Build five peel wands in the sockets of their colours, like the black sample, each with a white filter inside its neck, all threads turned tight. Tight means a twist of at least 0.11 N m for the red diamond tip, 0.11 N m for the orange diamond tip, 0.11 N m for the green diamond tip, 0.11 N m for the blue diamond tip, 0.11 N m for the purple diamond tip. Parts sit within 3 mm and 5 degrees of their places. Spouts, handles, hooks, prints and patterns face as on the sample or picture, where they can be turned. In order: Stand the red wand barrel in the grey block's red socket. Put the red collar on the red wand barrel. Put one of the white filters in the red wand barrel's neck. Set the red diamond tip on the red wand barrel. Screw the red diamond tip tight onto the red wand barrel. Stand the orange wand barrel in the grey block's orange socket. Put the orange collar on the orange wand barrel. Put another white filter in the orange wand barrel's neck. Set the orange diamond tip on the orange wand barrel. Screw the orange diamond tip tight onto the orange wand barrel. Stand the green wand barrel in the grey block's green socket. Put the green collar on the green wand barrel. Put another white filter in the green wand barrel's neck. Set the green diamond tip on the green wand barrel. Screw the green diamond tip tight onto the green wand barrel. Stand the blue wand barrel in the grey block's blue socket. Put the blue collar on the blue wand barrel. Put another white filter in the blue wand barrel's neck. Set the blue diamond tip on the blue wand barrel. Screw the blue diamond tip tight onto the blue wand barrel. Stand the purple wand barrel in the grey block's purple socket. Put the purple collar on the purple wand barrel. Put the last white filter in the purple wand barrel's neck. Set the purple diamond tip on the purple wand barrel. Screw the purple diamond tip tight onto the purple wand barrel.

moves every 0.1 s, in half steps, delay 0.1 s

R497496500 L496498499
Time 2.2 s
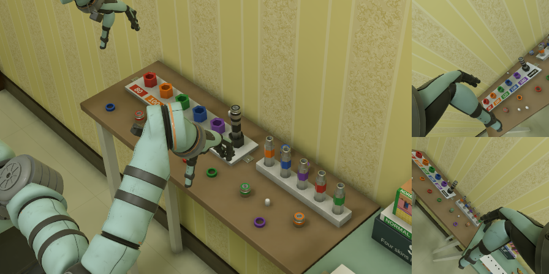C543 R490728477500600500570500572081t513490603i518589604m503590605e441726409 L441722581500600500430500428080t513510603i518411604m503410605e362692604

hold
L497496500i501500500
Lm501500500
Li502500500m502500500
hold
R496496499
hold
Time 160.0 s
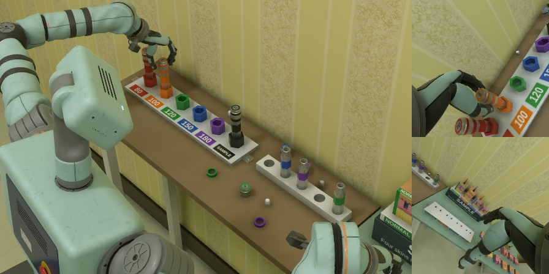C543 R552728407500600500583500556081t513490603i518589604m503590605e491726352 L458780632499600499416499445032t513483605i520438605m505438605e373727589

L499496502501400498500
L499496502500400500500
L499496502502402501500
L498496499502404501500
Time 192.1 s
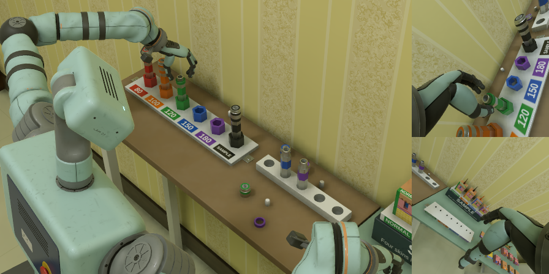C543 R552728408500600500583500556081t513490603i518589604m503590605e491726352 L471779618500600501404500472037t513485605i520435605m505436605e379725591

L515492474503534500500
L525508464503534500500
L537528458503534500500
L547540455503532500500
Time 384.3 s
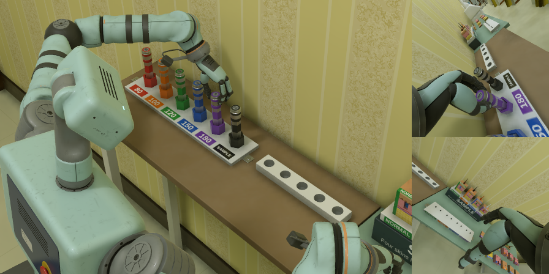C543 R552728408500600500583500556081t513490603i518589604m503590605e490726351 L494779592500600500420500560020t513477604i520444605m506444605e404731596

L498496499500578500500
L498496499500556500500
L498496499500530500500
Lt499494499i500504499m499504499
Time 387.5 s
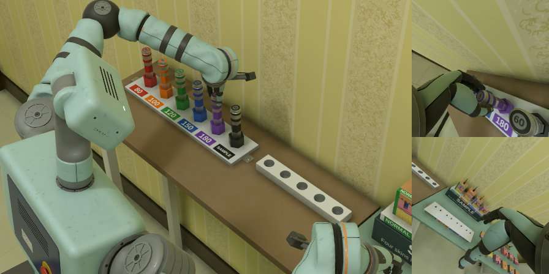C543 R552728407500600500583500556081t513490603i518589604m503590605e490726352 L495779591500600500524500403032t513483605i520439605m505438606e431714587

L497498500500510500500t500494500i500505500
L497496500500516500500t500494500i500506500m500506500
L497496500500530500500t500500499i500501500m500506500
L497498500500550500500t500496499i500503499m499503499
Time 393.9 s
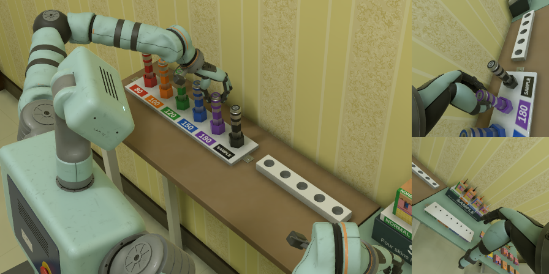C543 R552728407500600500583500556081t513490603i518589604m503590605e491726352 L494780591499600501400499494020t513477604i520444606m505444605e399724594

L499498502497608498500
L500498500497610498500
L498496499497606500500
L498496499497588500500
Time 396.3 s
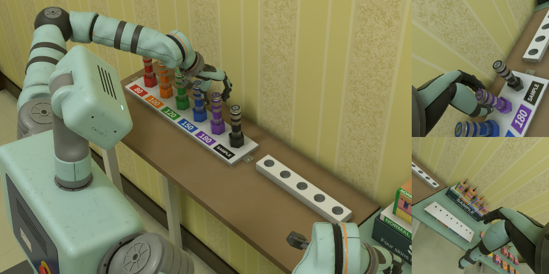C543 R552728407500600500583500556081t513490603i518589604m503590605e490725351 L494780591499600499412499452032t512483605i520439605m505438605e401722594

L499496502503400500500
L499496502502400501500
L500496500502402501500
Re502502501 L498494499502420501500e577474478
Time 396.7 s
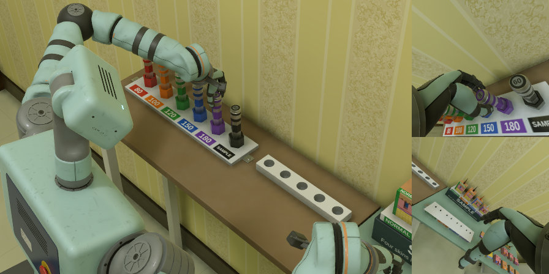C543 R552728407500600500583500556081t513490603i518589604m503590605e490726351 L494780591501600499460500408032t512483605i520438605m505438605e415719593

L497494500502442501500
L497496500502468501500
hold
hold
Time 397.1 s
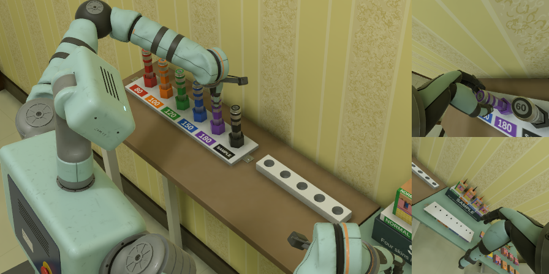C543 R552728407500600500583500556081t513490603i518589604m503590605e490726351 L495780591501600500504500400032t512483605i520438605m505438605e426715589

hold
hold
L499498502500502500500t500494500i500505500m501506500
L497498500500506500500i500510500m501511500
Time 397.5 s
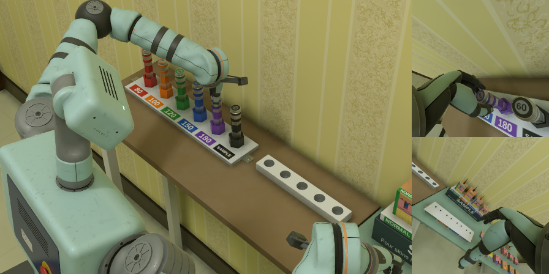C543 R552728407500600500583500556081t513490603i518589604m503590605e490726351 L495780591500600501504501400032t512483605i520439605m505438605e426715589

L497498500500510500500i500510500m500505500
L497496500500516500500t500495500i500505500m500506500
L497496500500530500500t501495499i499500500m500502499
L497498500500550500500t501488497i499503499m500505498
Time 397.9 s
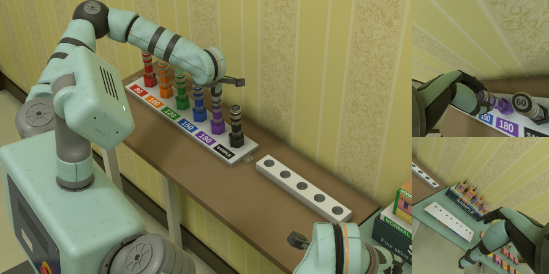C543 R552728407500600500583500556081t513490603i518589604m503590605e490726351 L495779591500600501494501400021t512480605i521446606m506445606e425716590

L496498499498574499500t502482494i498506497m499507496
L496498499498592499500t501482494i499508497m499509496
L496498502500600500500t501482494i499509497
L497498500500602500500
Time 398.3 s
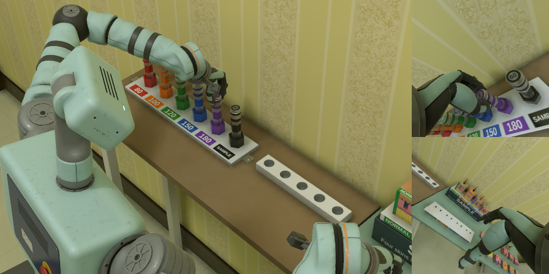C543 R552728407500600500583500556081t513490603i518589604m503590605e490726351 L495780591500600500439500421019t513477604i520445605m505445605e412720593

L497498500498604499500
L497496500498604499500
L497496500498602499500
L499498502497602498500
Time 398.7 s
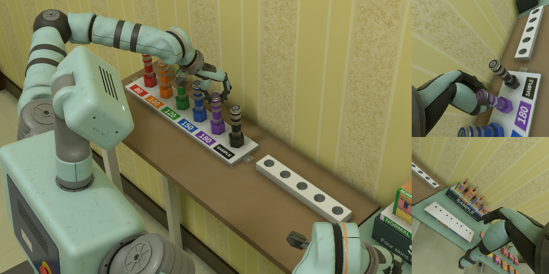C543 R552728407500600500583500556081t513490603i518589604m503590605e490726351 L494780591499600501401499486019t513477604i521445605m505445605e399723594

L500496500497602498500
L500496500498600499500
L498496499498592499500t499483494i498510497e556528502
L497496498498578499500
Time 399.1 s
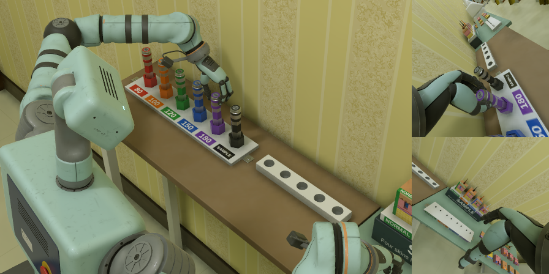C543 R552728408500600500583500556081t513490603i518589604m503590605e490726351 L495780592500600500418500557019t515477604i521444605m505446605e404730595

L497496498500564500500
L496496499500552500500t496484495
L496496499500540500500
L494496498502530501500t494483495
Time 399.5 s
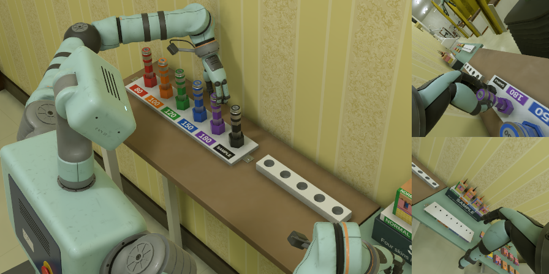C543 R552728408500600500583500556081t513490603i518589604m503590605e490726351 L495780592500600499451501587019t516477604i520444605m504447605e415734595

L494496498502520501500
L496496499502512501500
hold
Lt493483494m501507497e504512498
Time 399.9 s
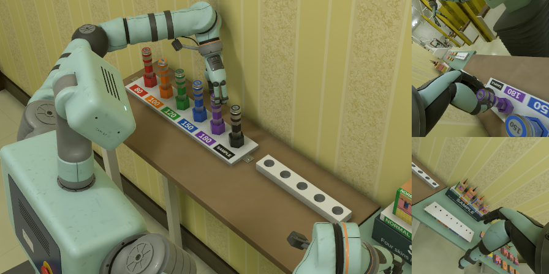C543 R552728407500600500583500556081t513490603i518589604m503590605e490726351 L495780592500600499463501593018t516477604i520444605m504447605e419735594

hold
hold
hold
L494498498500498500500t496488496i499508498m500505498
L494498498500496500500t498496499i500503499m500502499
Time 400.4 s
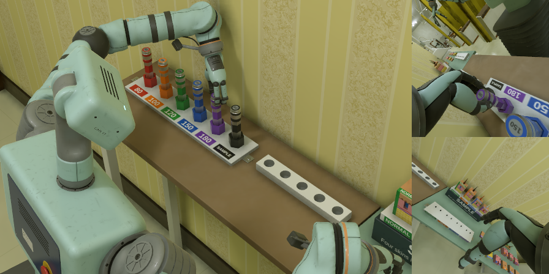C543 R552728407500600500583500556081t513490603i518589604m503590605e490726351 L495780591500600499463501593018t514477604i520444605m504447605e420736594

Lt501500500i500499500m500499500
Lt500501500i500498500m500498500
Lt500502500i500498500m500498500
L497496500t500502500i500497500m500498500
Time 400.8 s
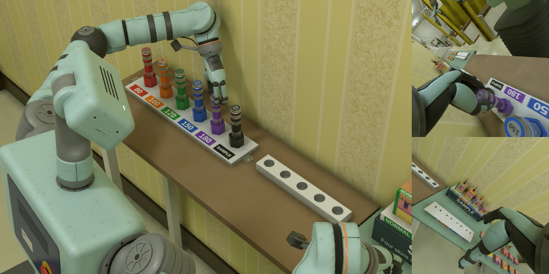C543 R552728407500600500583500556081t513490603i518589604m503590605e490726351 L495780591500600499462501592022t515478605i520443605m504445605e419737594

L497492500500502500500t499505500i500494500m500493500
L497486500t499510500i500489500m501486500
L497478498501494498500t498515500i500485500m501483500
L494472495500482500500t499518500i500483500m501482500
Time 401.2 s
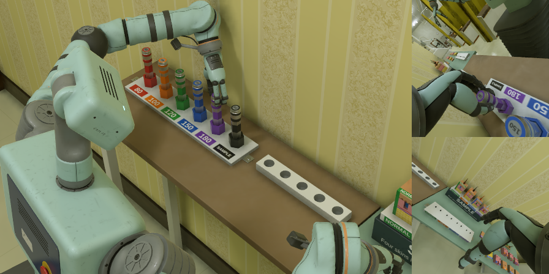C543 R552728407500600500583500556081t513490603i518589604m503590605e490726351 L494779591500600499463501593033t514483605i520436605m504438605e419736594

L482464487500472500500t499514500m501487500
L473454477500466500500
L458446466500462500500
L450442460500462500500
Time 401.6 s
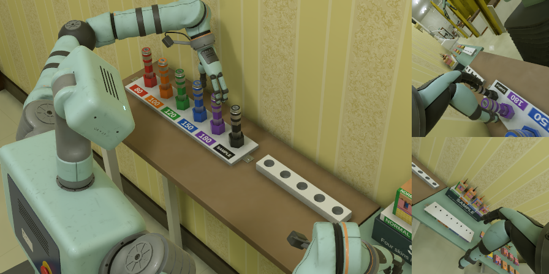C543 R552728408500600500583500556081t513490603i518589604m503590605e490726351 L492773589500600500449500586066t513499605i520421605m505421605e410731595

L447442454500462500500t500501500
L448444453497462500500
L453454459497462500500
L461464468497464500500
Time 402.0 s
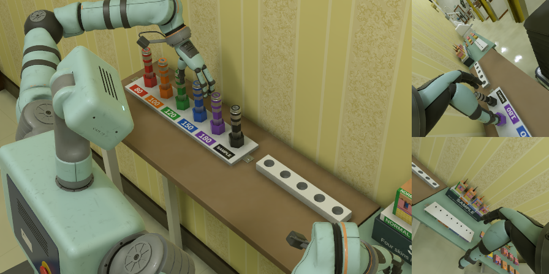C543 R552728407500600500583500556081t513490603i518589604m503590605e490726351 L481759579500600500424500565070t513502605i520420605m506419605e392722593

L471478475500468500500
L481492483500474500500
L489502492497484500500
L494506498497492500500
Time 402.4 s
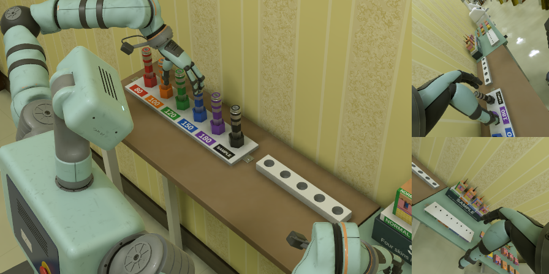C543 R552728407500600500583500556081t513490603i518589604m503590605e490726351 L475755574501600501411500546070t513502605i520420605m506419605e382717590

L496506499500496500500
L498500499
hold
hold
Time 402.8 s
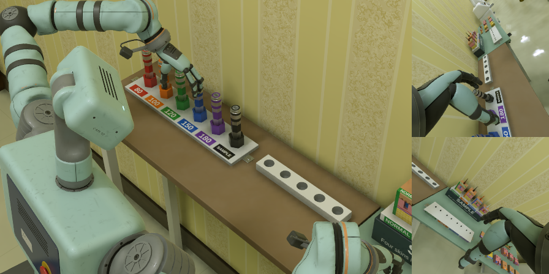C543 R552728408500600500583500556081t513490603i518589604m503590605e490726351 L474756573500600500408500540070t513502605i520420605m506419605e381717589

hold
hold
hold
hold
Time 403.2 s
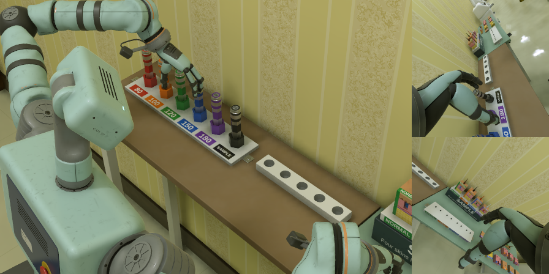C543 R552728407500600500583500556081t513490603i518589604m503590605e490726351 L474756573500600500408500540070t513502605i520420605m506419605e381717589

hold
hold
hold
hold
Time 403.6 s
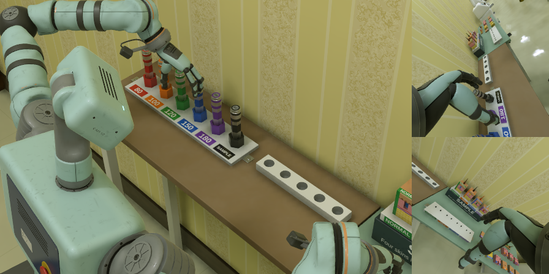C543 R552728408500600500583500556081t513490603i518589604m503590605e490726351 L474756573500600500408500540070t513502605i520420605m506419605e381717589

done
